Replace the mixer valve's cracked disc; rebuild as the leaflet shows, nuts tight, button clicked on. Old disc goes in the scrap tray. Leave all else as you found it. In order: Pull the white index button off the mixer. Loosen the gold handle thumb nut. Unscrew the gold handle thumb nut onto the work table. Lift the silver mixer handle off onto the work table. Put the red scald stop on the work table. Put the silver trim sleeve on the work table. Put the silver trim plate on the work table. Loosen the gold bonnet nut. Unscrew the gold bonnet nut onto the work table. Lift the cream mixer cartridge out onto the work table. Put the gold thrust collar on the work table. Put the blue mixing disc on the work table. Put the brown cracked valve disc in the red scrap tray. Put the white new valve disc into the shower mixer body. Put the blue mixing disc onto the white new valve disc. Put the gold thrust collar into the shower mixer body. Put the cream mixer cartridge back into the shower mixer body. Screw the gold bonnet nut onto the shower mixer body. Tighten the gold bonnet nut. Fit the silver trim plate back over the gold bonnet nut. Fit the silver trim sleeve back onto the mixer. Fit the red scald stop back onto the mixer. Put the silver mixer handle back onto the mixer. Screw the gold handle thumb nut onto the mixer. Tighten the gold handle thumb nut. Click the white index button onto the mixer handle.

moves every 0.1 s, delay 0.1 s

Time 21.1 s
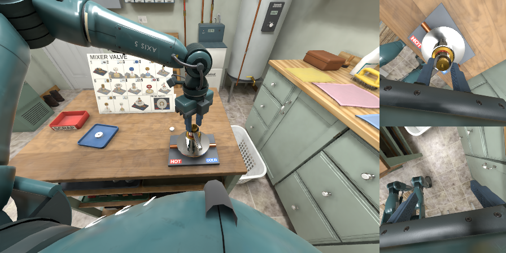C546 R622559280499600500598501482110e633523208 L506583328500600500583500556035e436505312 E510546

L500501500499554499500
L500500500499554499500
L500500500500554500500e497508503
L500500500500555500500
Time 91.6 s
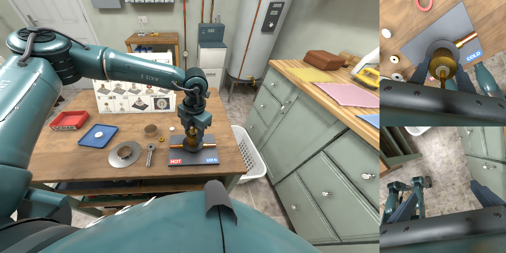C546 R622559280499600500598501482110e633523208 L506596328501600500578499437050e433524319 E510546

L500500500500446501500
L500500500500446501500
L500500500500447502500
L500500500499447502500e506490498
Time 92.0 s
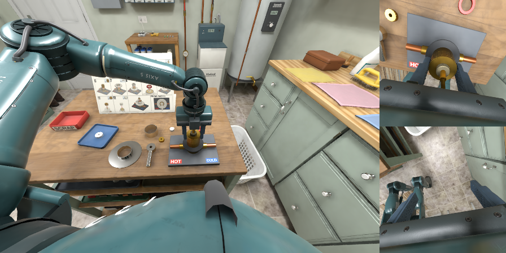C546 R622559280499600500598501482110e633524208 L506597328501600500599499513050e434521318 E510546

L500500500499447502500
L500500500499447502500
L500500500499447502500
L500500500499450502500
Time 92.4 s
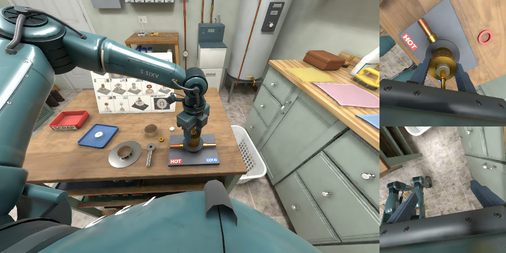C546 R622559280499600500598501482110e633524208 L506596328501600501560499580050e435517317 E510546

L500500500499468501500
hold
hold
hold
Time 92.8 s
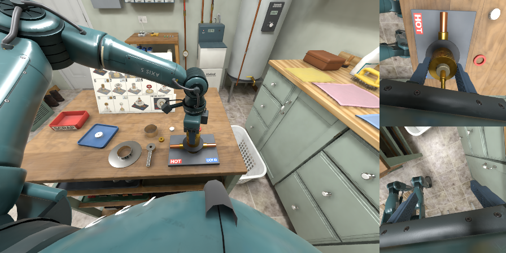C546 R622559280499600500598501482110e633523208 L506596328501600501517499599050e436515317 E510546

L500500500499500501511
hold
hold
hold
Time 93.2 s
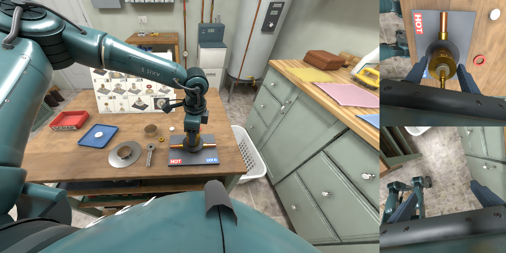C546 R622559280499600500598501482110e633523208 L506596328500600501516499599061e436515317 E510546

L500500500499513500500
L500500500499535500500
L500500500500549500500
L500500500500554499500
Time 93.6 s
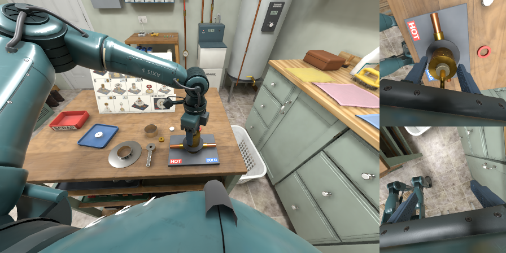C546 R622559280499600500598501482110e633523208 L506596328500600500549500587061e436517317 E510546

L500500500500555499500e496505501
L499500500500555500500
L500500500500555500500
L500500500499556500500
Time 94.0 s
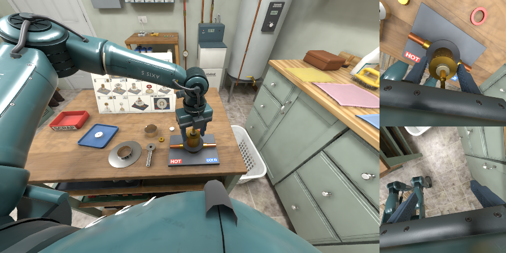C546 R622559280499600500598501482110e633523208 L506596328500600500594500534061e435520318 E510546

L500500500499556499500
L500500500500555499500
L500500500500555499500e500504501
L500501500500555500500
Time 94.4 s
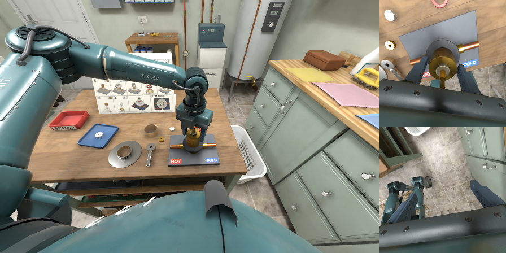C546 R622559280499600500598501482110e633524208 L506596328500600500583500444061e433524319 E510546

L500500500500555500500
L500500500500555499500
L500500500499555499500
L500500500499555500500e499502500
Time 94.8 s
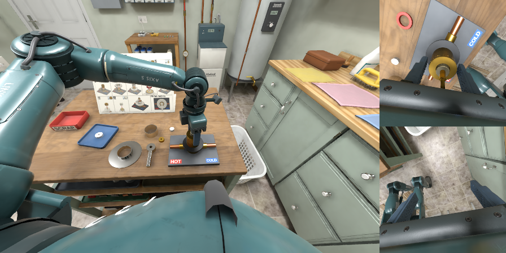C546 R622559280499600500598501482110e633524208 L506597328500600500515500401061e433526319 E510546

Re499497499 L500500500500555500500
L500500500500555500500
L500500500500555499500
L500500500499555499500
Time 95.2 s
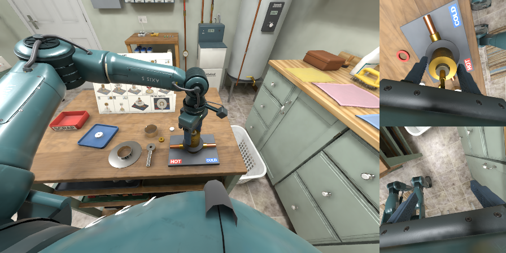C546 R622559280499600500598501482110e633523208 L506596328500600500437500422061e433527319 E510546

L500500500499556500500
L500500500500555500500
L500500500500555499500e500501500
L500500500500555499500
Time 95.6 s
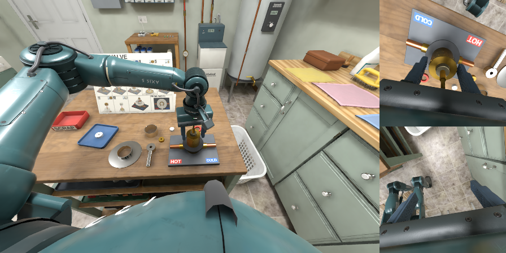C546 R622559280499600500598501482110e633523208 L506596328500600500400500494061e432530320 E510546

L500500500500555500500
L500500500500555500500
L500500500500555500500
L500500500499555500500
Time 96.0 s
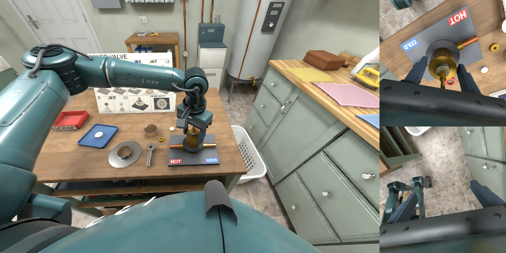C546 R622559280499600500598501482110e633523208 L506596328500600500428500570061e432531320 E510546

L500500500499543500500e500499500
L500500500500521500500
hold
hold
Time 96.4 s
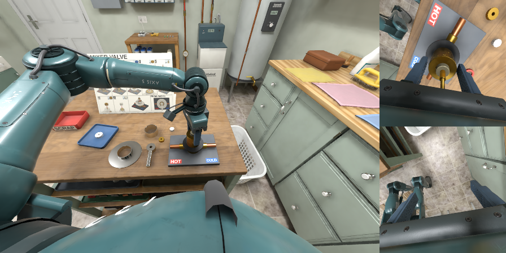C546 R622559280499600500598501482110e633523208 L506596328500600500470500595061e432532320 E510546

L500500500500500500460
L500500500500500500460
L500500500500500500460
L500500500500500500460
L500500500500500500490
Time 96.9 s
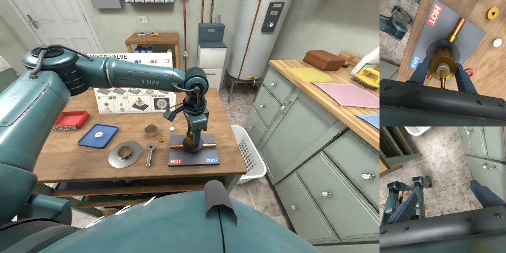C546 R622559280499600500598501482110e633523208 L506596328500600500470500596051e432532320 E510546

L500500500500500500490
L500500500500487500490
L500500500500465500500
L500500500500450500500
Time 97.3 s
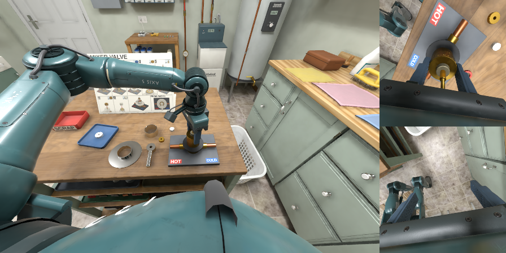C546 R622559280499600500598501482110e633523208 L506596328500600500457500590051e432532320 E510546

L500500500500446500500
L500500500500445501500
L500500500500444501500e503495500
L500500500501444501500
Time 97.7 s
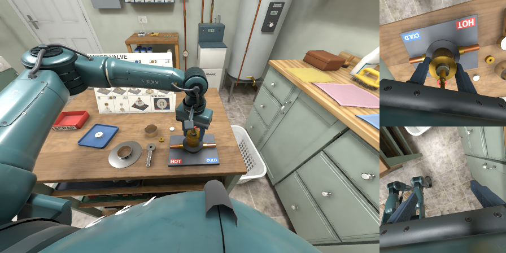C546 R622559280499600500598501482110e633523208 L506596328501600499405501530051e432531320 E510546

L500500500501445501500
L500500500500445501500
L500500500500444501500e502493499
L500500500500444501500
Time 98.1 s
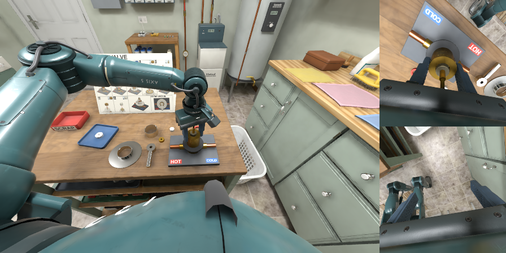C546 R622559280499600500598501482110e633523208 L506597328501600500414501450051e432530320 E510546

L500500500499444501500
L500500500499445501500
L500500500499445501500
L500500500499444501500e503492499
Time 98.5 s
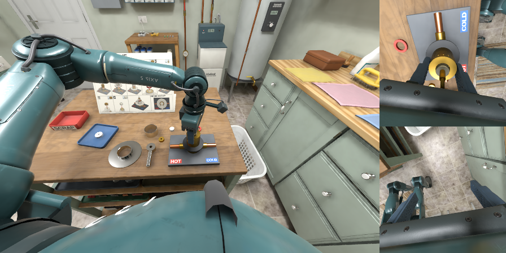C546 R622559280499600500598501482110e633523208 L506596328501600501479501402050e432527319 E510546

L500500500499444501500
L500500500499444501500
L500500500500445500500
L500500500500445500500
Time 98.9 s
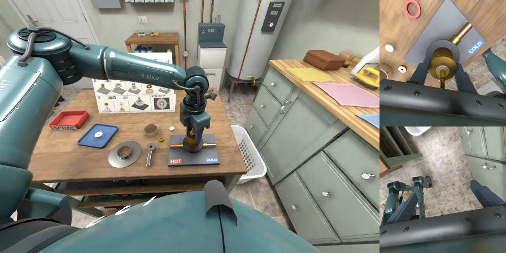C546 R622559280499600500598501482110e633523208 L506596328500600500559500419050e433524319 E510546

L500500500500444500500
L500500500500444501500
L500500500500445501500e504492499
L500500500500445501500
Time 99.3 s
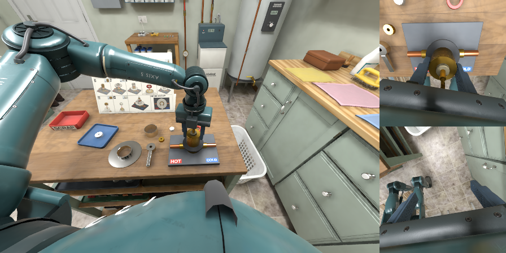C546 R622559280499600500598501482110e633523208 L506596328501600500599499489050e433523318 E510546

L500500500500444501500
L500500500500444502500
L500500500500445502500e506489498
L500500500500445502500
